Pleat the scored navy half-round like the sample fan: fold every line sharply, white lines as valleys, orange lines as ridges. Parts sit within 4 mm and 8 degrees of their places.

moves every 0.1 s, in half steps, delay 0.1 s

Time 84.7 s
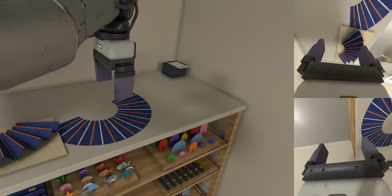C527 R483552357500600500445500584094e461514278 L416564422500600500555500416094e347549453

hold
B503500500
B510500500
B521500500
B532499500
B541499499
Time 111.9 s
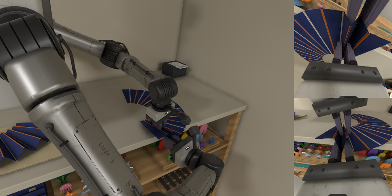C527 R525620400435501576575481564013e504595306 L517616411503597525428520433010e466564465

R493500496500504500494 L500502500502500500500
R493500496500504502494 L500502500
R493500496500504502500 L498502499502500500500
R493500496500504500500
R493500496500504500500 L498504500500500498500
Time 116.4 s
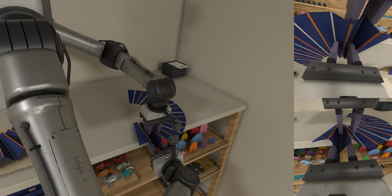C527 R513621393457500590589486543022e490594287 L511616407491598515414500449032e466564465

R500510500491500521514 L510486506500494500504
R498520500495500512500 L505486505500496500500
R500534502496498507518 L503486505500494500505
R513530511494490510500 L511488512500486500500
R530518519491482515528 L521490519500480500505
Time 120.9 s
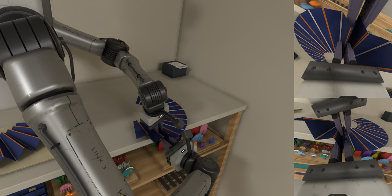C527 R522619398441501580576468556011e500596300 L515615409517593534427535441011e468561464

R491500496502504500500 L498502499
R491500496502504500500 L496502499500502500500
R491500496500504502500e495494487 L496502499
R491500496500504502500 L496502499500502498500
R491500496500504500500 L498502499500502498500
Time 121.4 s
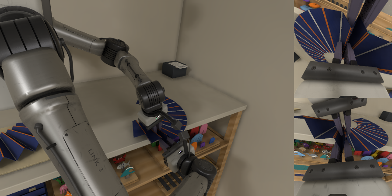C527 R520619397444501583578468554011e498595297 L514615408518593533425534443011e468561464

R491500496500504500500 L498502499
R491500496500504502500 L498502499500502500500
R491500496500504502500 L498502499
R489500497500504500500 L496502499500502498500
R489500497502504500500 L496502499
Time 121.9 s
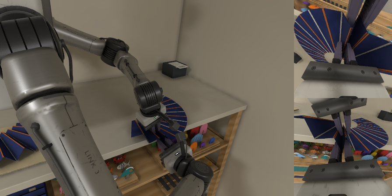C527 R519619396447500585580468550011e497594295 L512615407519593532423534447011e468561465

R491500496500504500500 L498502499500502500500
R491500496500504502500 L498502499
R491500496500504500500 L498502499498500499500
R491500496500504500500 L498502499500500498500
R489500497502504500500 L498502499500500498500
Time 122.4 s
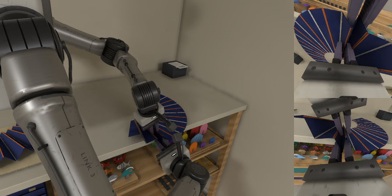C527 R517619395450501587582467547011e494594292 L511615406520593532421535450011e468561465

R489500497500504502500 L496502499500500500500
R489500499500504502500 L498502500498500500500
R491500498500504500500 L498502500498500499500
R491500498502504500500 L498502500500500498500
R491502496502504500500 L498502499500500498500
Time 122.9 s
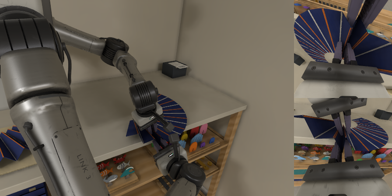C527 R515619394453501588584468544011e492594289 L510615406521593531419534452011e467561466

R491500496 L498502499500500498500
R491500498500504500500 L498502500498500499500
R491500498 L498502500498500500500
R491502498500504502511 L498502500500500500500
R491502498 L498502500
